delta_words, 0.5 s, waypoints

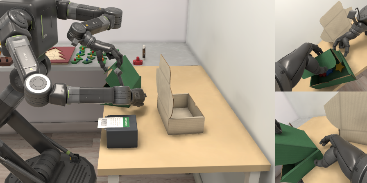R -32 605 1313, -33 57 75, 92 0 40, 65, tips 15 7 124, 23 87 126, 7 87 125, -10 41 66, -21 39 60. L -114 487 1392, 33 94 -5, -93 34 14, 53, tips 14 -13 125, 23 -80 126, 6 -81 125, -10 -40 66, -21 -39 59. Base. Camera 1455, 0 40 92, 100 -1 0

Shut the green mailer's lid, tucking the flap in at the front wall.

R right 0 open 1t500500500i500500499m500500500r500500500l500499499 L left 5 down 18 tipnear 3 tipright 17 close 1t501500499i500500500m500500500r500500500l500500500 B500500500
